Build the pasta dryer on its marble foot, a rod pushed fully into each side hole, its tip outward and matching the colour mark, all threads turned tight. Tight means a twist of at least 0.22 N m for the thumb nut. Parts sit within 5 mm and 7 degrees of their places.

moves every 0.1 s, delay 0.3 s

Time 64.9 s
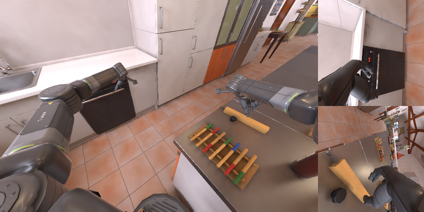C543 R621606351538582457575500566046t515516625i523577625m506578625r490540566l479539560e595545279 L419606419443582503494500400046t515484624i524423625m506423625r490460566l478461560e412560322 E521540

R500524498
R500515499
R500506499
Re499505499
hold
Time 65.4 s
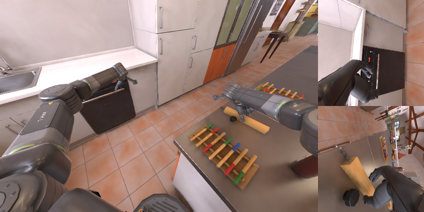C543 R621618351538582456575500566046t515516625i523577625m506578625r490540566l479539560e594551280 L419606419443582503495500400046t515484624i524423625m506423625r490460566l478461560e412560322 E521540

R501500498t500506500i500495500m500495500
Rt500512500i500489500m500489500
Rt500512500i500488500m500488500
Rt500503499i500499500m500499500
Rt501512496i499496498m500496498r500501498l500500498
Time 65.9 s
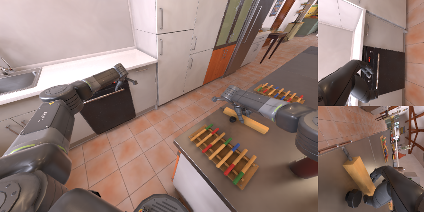C543 R621620351538582457575500566040t515519625i523574625m506575625r490540566l479539560e594554280 L420607419443582503495500400046t515484624i524423625m506423625r490460566l478461560e412560322 E521540

Rt503525492i499490497m500490496r500500497l501500497
Rt503531488i498484495m499485494r500500497
Rt503529489r500500497l501501497
Rt503529488i498483495m499484494r500500497
Rr500500497l500500498
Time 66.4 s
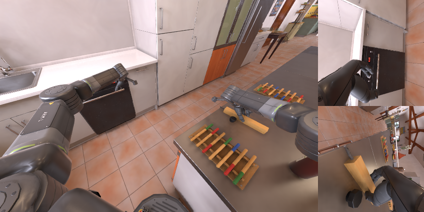C543 R621620351538582457575500566024t516529624i524568625m506568625r490540564l479539557e594554280 L420607419443582503494500400046t515484624i524423625m506423625r490460566l478461560e412560322 E521540

Rr500500497l500500498
Rt502529489l500500498
Rt502528489m500485494r500501497l500501498
R500498498t502527490m500486495l500501498
R500493498t501526491i499485496m500487495
R501485499501500500500t501525491r499501499l500501499
